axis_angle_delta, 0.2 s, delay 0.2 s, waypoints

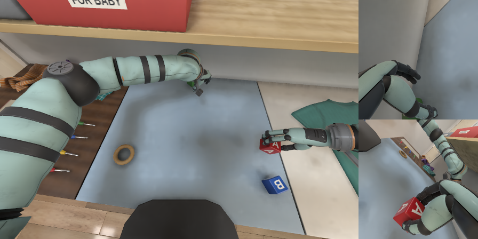R 365 -289 77, 9 26 -96, 34 90 28, 35, tips 13 13 104, 18 60 106, 3 60 105. L 659 -100 45, 24 6 -97, -60 79 -11, 60, tips 13 -3 104, 18 -76 105, 4 -76 105. Base. Head 0 40. Camera 238 -2 434, 52 0 -85, 0 -100 0

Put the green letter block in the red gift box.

right position: 0.0 0.0 0.0; rotation: -0.51 -0.03 -0.86 0.4; gripper: 2.0; thumb: 0.0 2.0 -0.4; index: 0.0 -1.2 -0.3; middle: 0.0 -0.8 -0.3
left position: 2.0 0.4 -0.3; rotation: 0.73 0.50 0.47 2.1; gripper: 6.0; thumb: 0.0 0.0 0.0; index: 0.0 0.0 0.0; middle: 0.0 0.0 0.0
base: 0.0 0.0 0.0
head: 0.1 -0.1
